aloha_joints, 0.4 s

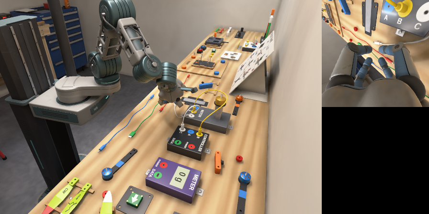R joints -20 55 27 116 -59 51 140, 513 98 78, -4 68 -73, -68 -56 -48, 31, tips 0 -25 157, 26 0 157, 0 25 157, -26 0 157. Torso joints 576. Base. Camera 677 -719 570, -22 81 -55, 96 26 1
[-0.345, 0.953, 0.470, 2.021, -1.031, 0.896, 2.449, 0.20, 0.000, -0.025, 0.157, 0.026, 0.000, 0.157, 0.000, 0.025, 0.157, -0.026, 0.000, 0.157, 0.576, 0.000, 0.000, 0.000]

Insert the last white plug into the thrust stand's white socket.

[-0.429, 0.924, 0.544, 2.049, -0.922, 0.782, 2.361, 0.18, 0.000, -0.024, 0.157, 0.024, 0.000, 0.158, 0.000, 0.024, 0.157, -0.024, 0.000, 0.158, 0.576, 0.000, 0.000, 0.000]
